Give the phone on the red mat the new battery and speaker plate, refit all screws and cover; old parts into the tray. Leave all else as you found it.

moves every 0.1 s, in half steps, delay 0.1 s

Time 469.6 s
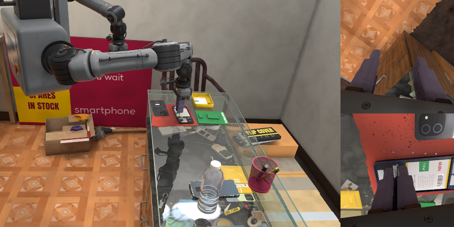C530 R526678568500600501471499596009e504588501 L440667663500600499582500557050e371572677

hold
R497502499498500501500
hold
hold
hold
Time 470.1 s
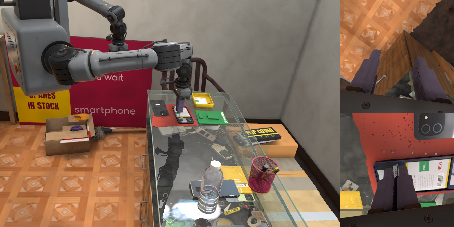C530 R526678568500600500471500596009e504588501 L440667663500600499582500557050e371572677

R499496498
R499490498501492502500
R500490500500450500500
R502496499500406500500
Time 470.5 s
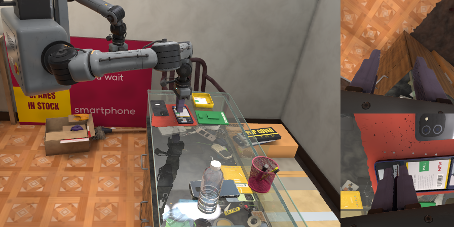C530 R526677568500600500468499595009e504587501 L439667663500600499582500557050e371572677

R502500499500386500500e495478507
R502500499500384500500
R503498501499384498500
R503500501500384500500e493476508
